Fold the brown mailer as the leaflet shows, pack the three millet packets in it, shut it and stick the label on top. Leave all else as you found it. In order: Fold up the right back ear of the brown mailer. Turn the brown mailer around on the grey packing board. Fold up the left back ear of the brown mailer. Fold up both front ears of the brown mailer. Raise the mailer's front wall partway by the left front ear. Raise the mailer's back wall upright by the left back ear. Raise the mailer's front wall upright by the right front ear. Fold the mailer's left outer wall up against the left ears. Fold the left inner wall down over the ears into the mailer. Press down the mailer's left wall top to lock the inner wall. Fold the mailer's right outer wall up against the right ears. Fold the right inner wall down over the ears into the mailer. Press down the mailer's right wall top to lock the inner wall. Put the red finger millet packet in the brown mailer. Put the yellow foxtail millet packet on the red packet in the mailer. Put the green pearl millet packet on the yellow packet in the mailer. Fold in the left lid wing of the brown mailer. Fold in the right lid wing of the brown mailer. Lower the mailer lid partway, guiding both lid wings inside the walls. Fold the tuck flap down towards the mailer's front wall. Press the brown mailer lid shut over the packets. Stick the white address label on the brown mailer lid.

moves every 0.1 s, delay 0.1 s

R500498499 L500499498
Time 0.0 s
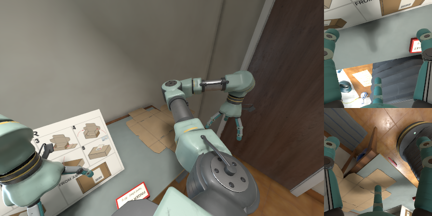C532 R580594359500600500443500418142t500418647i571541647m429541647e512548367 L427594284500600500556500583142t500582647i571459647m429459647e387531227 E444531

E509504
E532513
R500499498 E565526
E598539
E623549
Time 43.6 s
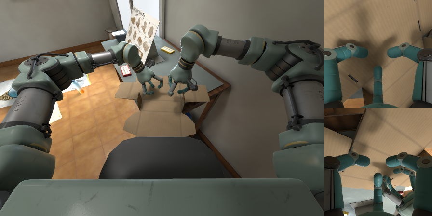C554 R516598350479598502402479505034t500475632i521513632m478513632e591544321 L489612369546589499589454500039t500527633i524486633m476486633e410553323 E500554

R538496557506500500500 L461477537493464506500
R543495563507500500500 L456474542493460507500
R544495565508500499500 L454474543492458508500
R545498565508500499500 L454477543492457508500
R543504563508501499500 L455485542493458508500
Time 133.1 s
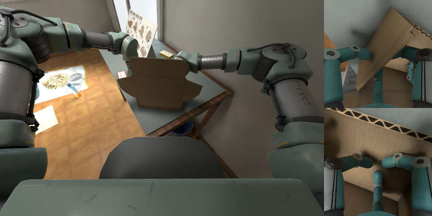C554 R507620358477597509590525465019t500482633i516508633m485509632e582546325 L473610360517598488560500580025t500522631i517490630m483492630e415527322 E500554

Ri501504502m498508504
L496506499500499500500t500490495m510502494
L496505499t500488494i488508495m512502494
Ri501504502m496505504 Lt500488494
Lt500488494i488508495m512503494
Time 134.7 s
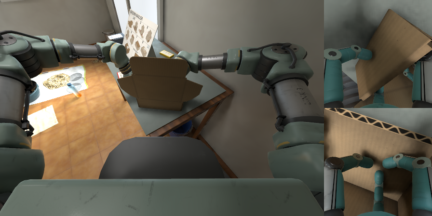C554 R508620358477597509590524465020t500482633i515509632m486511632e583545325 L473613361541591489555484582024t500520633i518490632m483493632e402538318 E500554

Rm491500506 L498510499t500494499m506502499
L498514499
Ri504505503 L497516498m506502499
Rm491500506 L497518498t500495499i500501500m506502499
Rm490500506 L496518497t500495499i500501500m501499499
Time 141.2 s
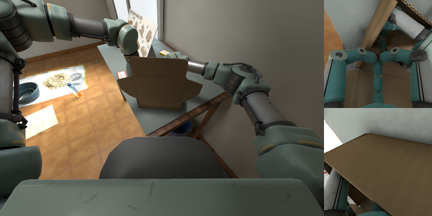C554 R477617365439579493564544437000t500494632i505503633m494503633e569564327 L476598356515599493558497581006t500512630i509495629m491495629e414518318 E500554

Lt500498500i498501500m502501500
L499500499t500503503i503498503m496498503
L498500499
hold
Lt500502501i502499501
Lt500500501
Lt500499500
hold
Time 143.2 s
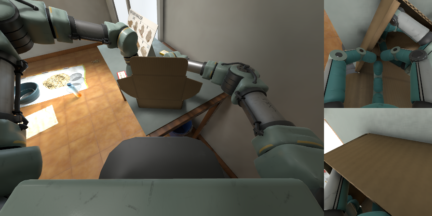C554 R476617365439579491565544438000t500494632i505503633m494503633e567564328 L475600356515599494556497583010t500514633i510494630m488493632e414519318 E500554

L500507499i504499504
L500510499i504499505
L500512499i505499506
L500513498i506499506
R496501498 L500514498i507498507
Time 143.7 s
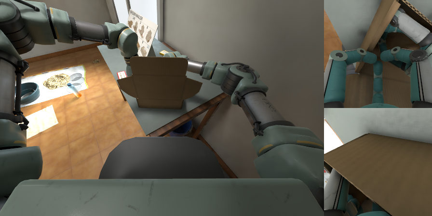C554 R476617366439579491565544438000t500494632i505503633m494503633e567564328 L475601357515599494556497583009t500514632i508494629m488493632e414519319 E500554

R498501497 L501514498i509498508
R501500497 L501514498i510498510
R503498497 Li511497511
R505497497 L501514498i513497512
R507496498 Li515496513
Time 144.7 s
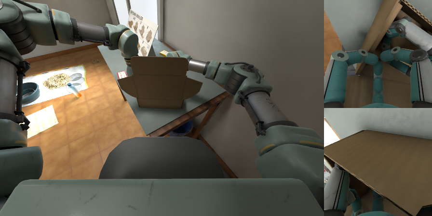C554 R479616365439579491566544439000t500494632i505503633m494503633e570563328 L475602357514599495556496583008t500514632i506495628m488493632e414520319 E500554

Li523494515
Rt500512491i483490485m517490485 Li524494515
Rt500507494i488493490m511493490 Li524493514
Rt500503497i494497495m506496495 Li525493514
R499500500500499500500t500500499i497499498m502498498 L501510499499500498500t500503500i529491513m497498500
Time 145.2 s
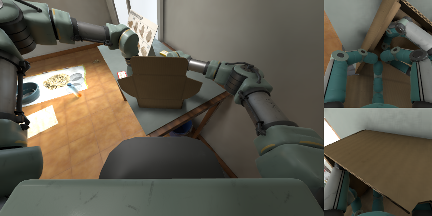C554 R479616365439579491566544439000t500494632i505503633m494503633e570563328 L475602357514599495556497583009t500514632i507494630m488493632e415520320 E500554

R498499501500497500500 L502501500499498498500i530491513
R502497501500496500500t500501499i497499498m502498497 L502493502500497498500t500504500i532490512m497498500
R512493500 L500487504501498497500i530491511
R523489499501499497500 L499485506i525494507
R529485497501500493500 L498485506i515497503
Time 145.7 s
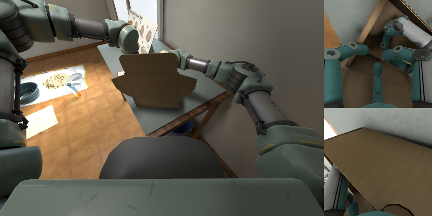C554 R481615365440579489568544441000t500492632i505504633m492503633e570562327 L476598357515599495554496584029t500518632i529486640m485491632e415518318 E500554

R525486496502500491500t500501499i497500498 L499488504i505500500
R516490497 L500491502i486504495
Li479506492
Li480505492
hold
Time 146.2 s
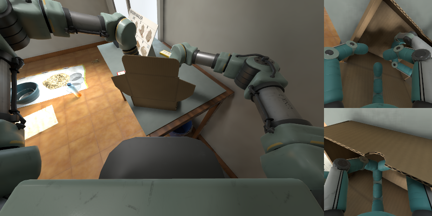C554 R489611364446584490572539442000t500492632i506504633m492503633e576556327 L476595359517598495554495584026t500518632i524489637m484491632e414517317 E500554

hold
hold
L500499498
R500498497
R500498496 L501499498
R500498497 L501499498
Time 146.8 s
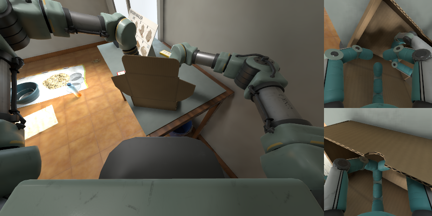C554 R489611364447584490572539442000t500492632i506504633m492503633e576556326 L476595359517598495554495584021t500518632i517491633m484491632e414517317 E500554

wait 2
Rm504498498
Rt500502499
R501497498 L499498499
R504487498t500497500i501502499m499500499 L495494500
R508474498t500488502i510507500m490505499 L489489502
R514459497t500483501i516510500m484509499 L481483505e493493494
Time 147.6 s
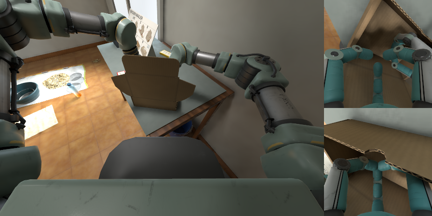C554 R489610363447584490572538442000t500492632i506504633m493504633e577555326 L475595359517598495554495584021t500518632i517491633m484491632e414516317 E500554

R519449495t500484501i515509500 L475480506
R520452495t500491500 L476482507
R517461496t500497499i504502500 L480487505
R511477497 L488493503
Ri501499500 L494496501
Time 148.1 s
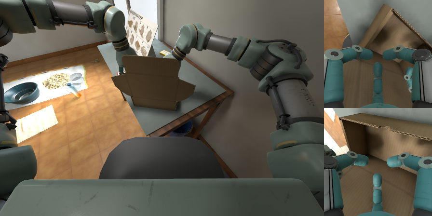C554 R496592362447584490571539442037t500473633i522515632m477512632e583545324 L467588362517598496554494584021t500518632i517491633m484491632e410513314 E500554

Ri500499500m500501500
R501498499t500501500
Ri500499500m501500500
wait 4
L501499500
hold
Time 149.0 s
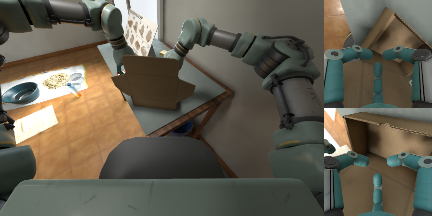C554 R498590362447584490572539442036t500474633i523513632m478513632e584543324 L465587362517598495554495584021t500518632i517491633m484491632e409513313 E500554

hold
hold
hold
R500496498e497496501 L500496498e501499502
R500491499e497491501 L500491498e501494502
R500484499e497484501 L500484498e501486502
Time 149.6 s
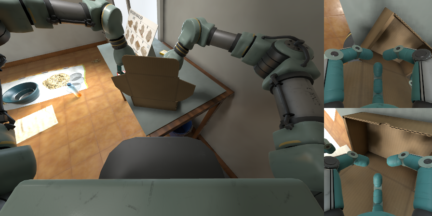C554 R498590362447584490572539442036t500474633i523513632m478513632e584543324 L465587362517598495554495584021t500518632i517491633m484491632e409513313 E500554

R501477499e497479501 L500477499e502480502
R501471498e497474501 L500471499e502475501
R501465498e497471501 L500465499e503472501
R500466498e497471501 L500465498e503472501
R500468499e496472501 L501468498e503473501
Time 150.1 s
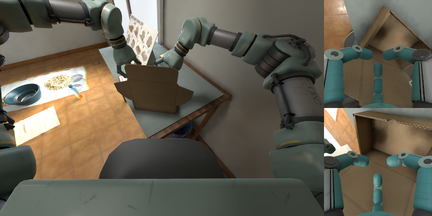C554 R498589362447584490572539442036t500474633i523513632m478513632e584542324 L465587362517598495554495584021t500518632i517491633m484491632e409513313 E500554

R500473499e496475501 L500473499e502476502
R500474499e497476501 L500474499e502477503
R500472499e497475501 L500472499e502475502
R500471498e497474501 L500471499e502475502
R500472498e497474501 L500472498e502475502
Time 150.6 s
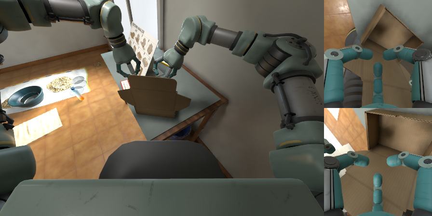C554 R498588362447584490572539442036t500474633i523513632m478513632e584542324 L465586362517598495554495584021t500518632i517491633m484491632e409513313 E500554

R500472498e497474501 L501472498e502475502
R501472499e497474501 L501472498e502475502
R501472499e497474501 L500472499e503475502
R501473498e497476501 L500473499e503476502
R500474498e497477501 L500474499e502477502
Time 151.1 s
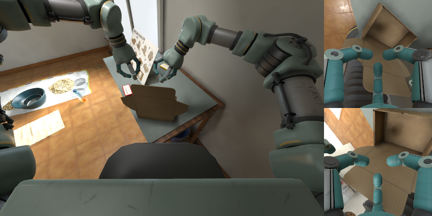C554 R498588362447584490572539442036t500474633i523513632m478513632e584541324 L465586362517598495554495584021t500518632i517491633m484491632e409512313 E500554

R500477498e497479502 L501477498e502479503
R500483498e497483502 L501483498e501483504
Re497490502 Le502491504
hold
hold
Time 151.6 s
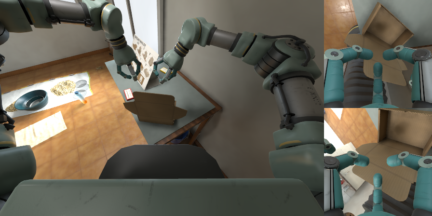C554 R498590362447584490572539442036t500474633i523513632m478513632e584543324 L465588362517598496554495584021t500518632i517491633m484491632e409513313 E500554

L500498499
hold
hold
hold
R514495493t500493502i507504504m492505504 L493501491501499501500t500509500i507496499m492495500
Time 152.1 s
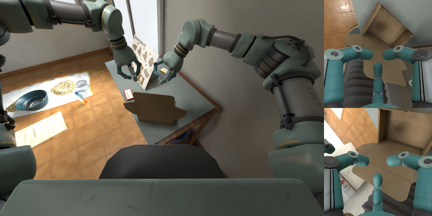C554 R498590362447584490572539442036t500474633i523513632m478513632e584543323 L465588362517598495554495584021t500518632i517491633m484491632e409513313 E500554

R529493487t500489508i515509514m485509514 L484505484501497502500t500515503i514491504m485491505
R547489479t500484513i513508513 L474510475501495503500t500517507i515491506m484491507
R558487473i509505508 L468512469501495504500
R565485470 L465514464500494504500
R567485470t500498502 L464515464500494505500t500503501e465510480
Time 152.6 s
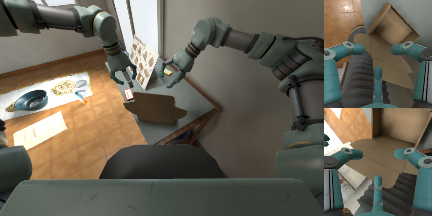C554 R511588356447584490571539442069t500458645i537521646m463521646e597542317 L458591356514599497550495586055t500536638i531482638m469482638e401513308 E500554

R567485470t500499500 L463515464500494505500t500503501e463515479
R566486471 L462516465501494505500t500501500e463520479
R566486471 L462515465501494505500t500499499e465517476
R566486470 L462516465501494505500t500499499e466518475
R566486470 L462515464500494505500e468520474
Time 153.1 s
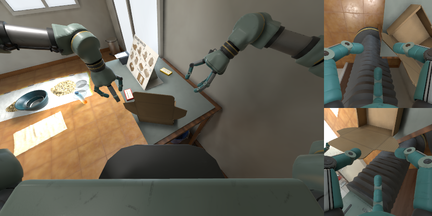C554 R539582344446584491571539442071t500457646i538522646m462522646e620540299 L441598341507600499542498591059t500538639i532481639m467481639e385518298 E500554

R564486470 L464514465500494505500e468523473
R554488475 L470512471500495504500e474522477
R540491481 L477509478500497503500e482517483
R523494490 L486505488500498502500
hold
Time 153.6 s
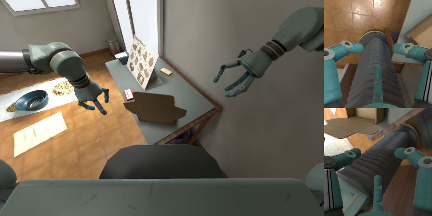C554 R565577334446584490571539442071t500457646i538522646m462522646e634540281 L427604329501600500535499594059t500538639i532481639m467481639e371527288 E500554

hold
R500499499
L500499498
hold
Lt500502502i502499502m498499502
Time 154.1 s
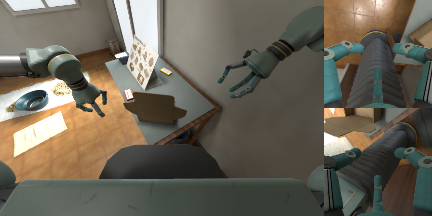C554 R567577332446584490572539442071t500457646i538522646m462522646e635540279 L425605327500600500534500594059t500538639i532481639m467481639e370528286 E500554

Lt500512507i511494507m490494507
Lt500528509i521488509m479488509
Lt500536506i529484507m472484506
Lt500530501i525486502m475486502
Lt500517498i518489498m481489498
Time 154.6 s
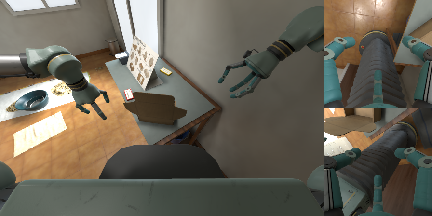C554 R567577332446584490572539442071t500457646i538522646m462522646e635540279 L425605327500600500535500594108t500565648i553470648m448470648e370528286 E500554

Lt500507499
Lt500504499i505497499
hold
Lt500500499
Rt500498501i502501501m498501501 Lt500499500
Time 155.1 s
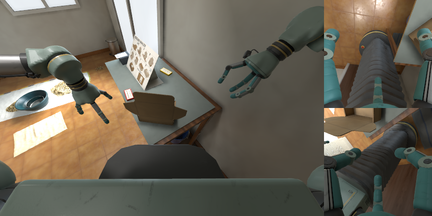C554 R567577332446584490572539442071t500457646i538522646m462522646e635540279 L425605327500600500535500594142t500583646i571459647m429459647e370528286 E500554

Rt500489503i510506503m490506503
Rt500479503i521512503m480512503
Rt500471501i527516501m475514501
Rt500474498i522513498m476514498
Rt500483497i514508497m485509497
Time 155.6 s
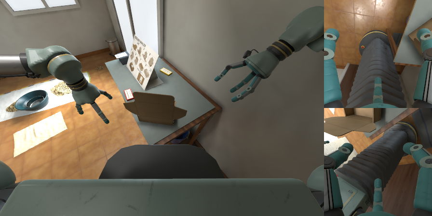C554 R567577332446584490572539442113t500436650i557533650m444532650e635540279 L425605327500600500535500594142t500582646i571459647m429459646e370528286 E500554

Rt500491498
Rt500496499
hold
B500504497
Rt500501500 B499514487
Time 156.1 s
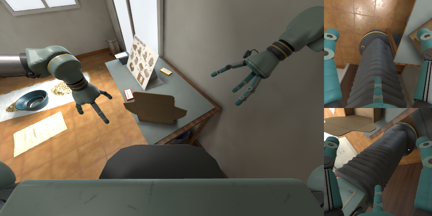C554 R567577332446584490572539442142t500417647i570541647m429541647e635540279 L425605327500600500535500594142t500582646i571459647m429459646e370528286 E500554

B498528472
B498541459
B498550451
B498555447
B497555447
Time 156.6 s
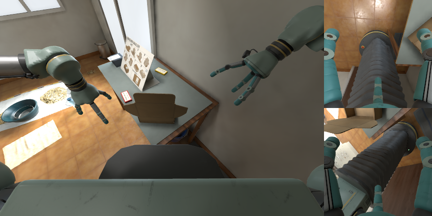C554 R566577332446584490571539442142t500418647i571541647m429541647e632539280 L424605327500600500534500594142t500582646i571459647m429459646e368528285 E500554

B498549451
B498539460
B499527472
B499513486
B501506493
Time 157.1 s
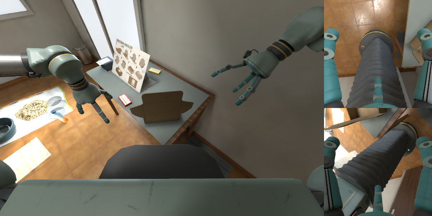C554 R568576333447584490572538442142t500418647i571541647m429541647e637540279 L426606328501600500534500594142t500582646i571459647m429459646e373528287 E500554

B503511490
B506522480
B508532471
B511541463
B513549457
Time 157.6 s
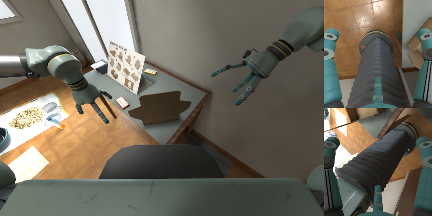C554 R566577333446583490571539442142t500418647i571541647m429541647e631540280 L424605327499600500535500594142t500582646i571459647m429459646e367528286 E500554

B515555450
B517558446
B519560443
B519562442
B518562442
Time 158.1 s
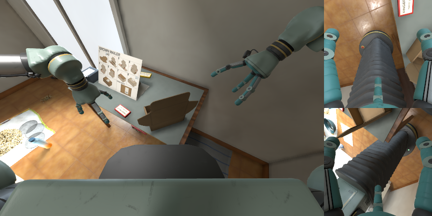C554 R567576333446584490572539442142t500418647i571541647m429541647e635540280 L425605328500600500535500594142t500582646i571459647m429459646e371528287 E500554

B517559445
B516555449
B515550454
B513544459
B510536467
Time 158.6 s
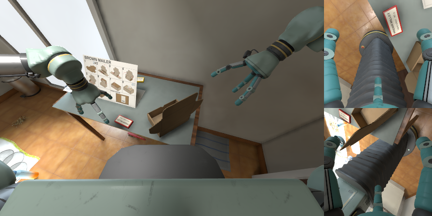C554 R568576333447584490572538442142t500418647i571541647m429541647e636540279 L426606327501600500535500594142t500582646i571459647m429459646e372528286 E500554

B507526476
B504516485
B501507493
hold
hold
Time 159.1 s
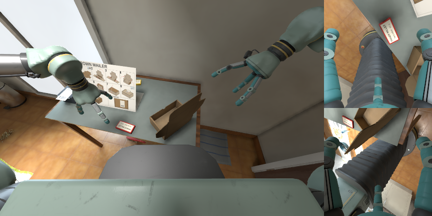C554 R568577332447584490572538442142t500418647i571541647m429541647e636540278 L426606327501600500535500594142t500582646i571459647m429459646e372528286 E500554

hold
hold
hold
hold
hold
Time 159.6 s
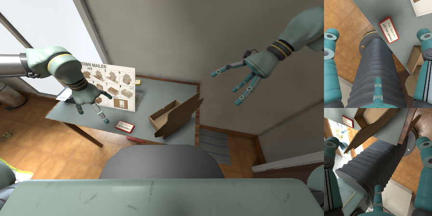C554 R567577333446584490571539442142t500418647i571541647m429541647e634540279 L425605327500600500535500594142t500582646i571459647m429459646e370528286 E500554

hold
hold
hold
hold
hold
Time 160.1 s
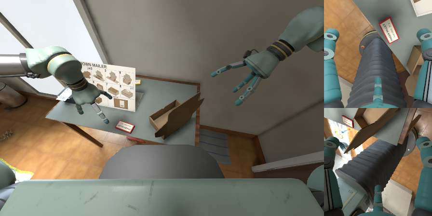C554 R567577332446584490571539442142t500418647i571541647m429541647e634540279 L425605327500600500535500594142t500582646i571459647m429459646e370528286 E500554

L504512500t500491500i492504500m508504500
L510527500t500487500i489506500m511506500
L516545501t500488500m510506500
L520556502t500492500i492505499m509506500
L522563503500499500500t500494500i491505500m509505500
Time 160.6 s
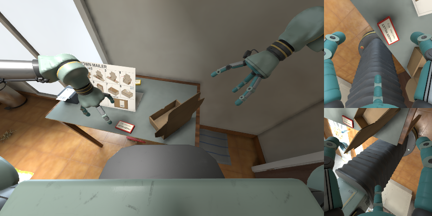C554 R567577333446584490572539442142t500418647i571541647m429541647e635540279 L428613328500600500534500594125t500570647i561464647m439465647e372531290 E500554

L523563503t500495500i497502500m504502500
L520553501t500495500i496502500m504502500e521530528
L515540500t500503500i496502500m504502500
L508522499t500495501i485509500m515509500
L503509499t500497500i498501500m501501500
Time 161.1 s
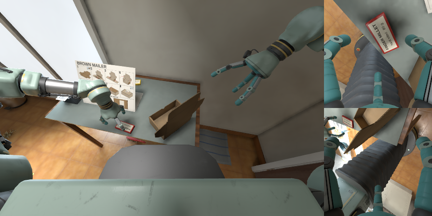C554 R567576332446584490572539442142t500418647i571541647m429541647e634540278 L437638329500600500534500594108t500563647i553469647m447470647e380544303 E500554

Li497502500m502501500
Lt500499499i506497499m493496499
hold
Lm497498500
Li502499500
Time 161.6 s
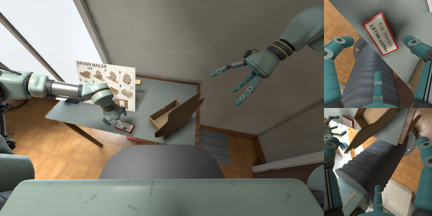C554 R567576332446584490571539442142t500418647i571541647m429541647e635540279 L438640329500600500534500594101t500560647i550471646m450471646e381546304 E500554

hold
hold
L498499499
hold
L499499499
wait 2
L500506498
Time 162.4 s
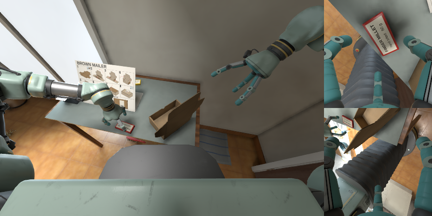C554 R567576332446584490572539442142t500418647i571541647m429541647e634540279 L437640329500600500534500594103t500559646i552470646m449470647e381546304 E500554

L500515498
L501525498
L501532499
L501535499
L500536499
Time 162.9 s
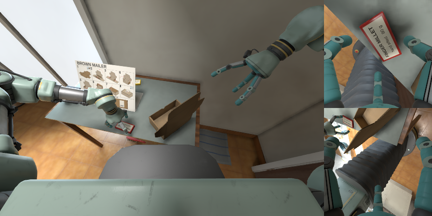C554 R567576332446584490571539442142t500418647i571541647m429541647e634540279 L438649329500600500534500594103t500559646i552470646m449470647e383551305 E500554

L500530499
L500522498t500495500i496502500m503502500
L500512499t500487500i489506500m510506500
Li489506500m510506500
Li489506500m510506500
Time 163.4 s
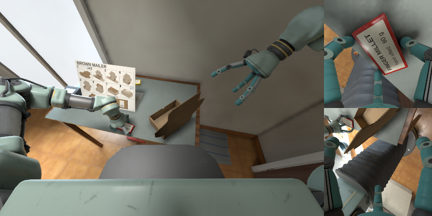C554 R567576332446584490572539442142t500418647i571541647m429541647e634540279 L438660329500600500534500594089t500551647i546473646m454473647e385559307 E500554

Lt500508500i490506500m510506500
Lt500506500i498502500m502501500
Lt500501500i496503499m505503499
Lt500487499i488507497m512507497
Li488507498
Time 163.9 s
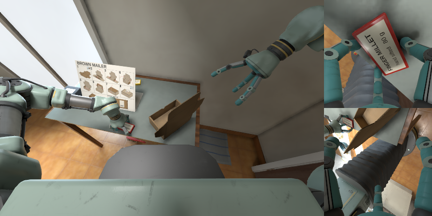C554 R567576332446584490571539442142t500418647i571541647m429541647e634540279 L438660329500600500534500594075t500552647i537479646m463479646e385560307 E500554

Lt500488499i490506498m510506498
L500497499t500487499i493507499m506507499
L500490499
L500481499t500489499i495508499
L499470499i495509498m504508498e497479499
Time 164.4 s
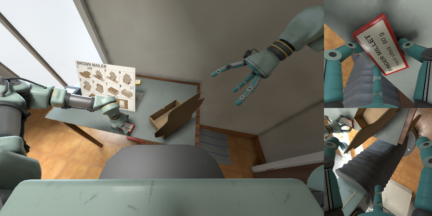C554 R567576332446584490572539442142t500418647i571541647m429541647e634540279 L438659329500600500534500594065t500549647i530480646m470480646e385559307 E500554

L500464498
L500465498
L499473498i496509498
L499484499
L499492499
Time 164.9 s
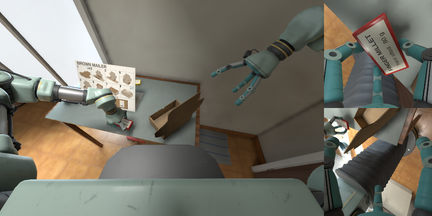C554 R567576332446584490572539442142t500418647i571541647m429541647e634540279 L438646329500600500534500594065t500549647i530481646m470481646e382551305 E500554

Li496509498m502508499
L500498499
hold
hold
L514492500500494500500i497509498
L530485502500488500500
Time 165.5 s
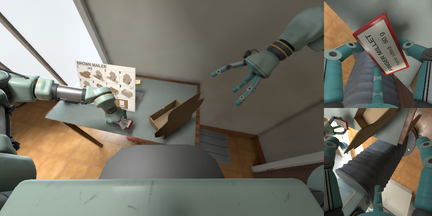C554 R567576332446584490572539442142t500418647i571541647m429541647e634540279 L438645329500600500533500594065t500550647i530481646m470481646e382549305 E500554

L550477503500481500500
L562472504500476500500
L570470504500472500500e552494535
L573472505500470500500i498509498m501508499e557496534
L575479505500468500500e562502532
